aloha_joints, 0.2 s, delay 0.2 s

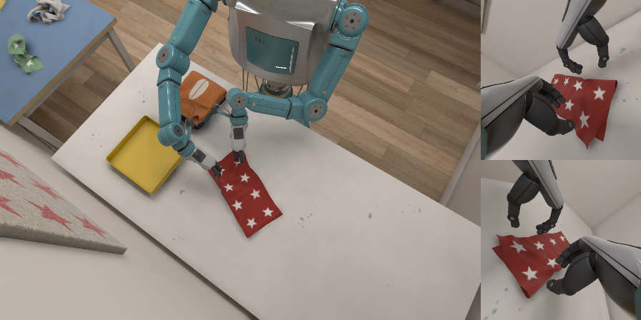R joints 71 15 -61 52 92 -62 -56, 603 -53 88, 2 11 -99, 22 97 11, 39, tips 15 20 124, 21 74 125, 4 74 125. L joints 48 -1 -59 93 -9 -110 78, 505 16 88, 9 4 -100, -88 -47 -10, 39, tips 15 -20 124, 21 -74 126, 4 -74 126. Torso joints 308. Base. Camera 886 240 1196, -30 -17 -94, -39 92 -5
[0.829, -0.014, -1.025, 1.620, -0.163, -1.914, 1.364, 0.41, 0.015, -0.020, 0.124, 0.021, -0.074, 0.126, 0.004, -0.074, 0.126, 1.240, 0.266, -1.070, 0.899, 1.611, -1.087, -0.986, 0.41, 0.015, 0.020, 0.124, 0.021, 0.074, 0.125, 0.004, 0.074, 0.125, 0.308, 0.000, 0.000, 0.000]

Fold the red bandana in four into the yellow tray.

[0.830, -0.012, -1.024, 1.619, -0.162, -1.913, 1.363, 0.41, 0.015, -0.020, 0.124, 0.021, -0.074, 0.126, 0.004, -0.074, 0.125, 1.240, 0.262, -1.070, 0.894, 1.611, -1.087, -0.987, 0.41, 0.015, 0.020, 0.124, 0.021, 0.074, 0.125, 0.004, 0.074, 0.125, 0.308, -0.012, -0.065, 0.076]
